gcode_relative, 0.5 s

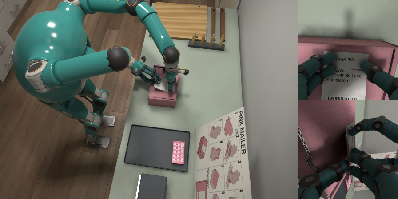R 507 -32 105, 85 -30 -42, 44 -1 90, 0, tips 0 -6 144, 12 8 147, -12 7 146. L 589 -37 90, 6 2 -100, -1 -100 -2, 40, tips 0 28 145, 12 -28 147, -12 -29 146. Base. Camera 608 -721 1095, -10 50 -86, 99 15 -3

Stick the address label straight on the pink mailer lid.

T1 G91 G1 X0.0 Y0.0 Z0.0 A0.0 B0.0 C0.0 S14.9
T1 M100 (thumb) 0.0 -11.8 0.7
T1 M100 (index) 0.0 7.1 0.3
T1 M100 (middle) 0.0 8.2 0.2
T2 G91 G1 X0.0 Y0.0 Z0.0 A0.0 B0.0 C0.0 S40.5
T2 M100 (middle) 0.0 1.5 0.4
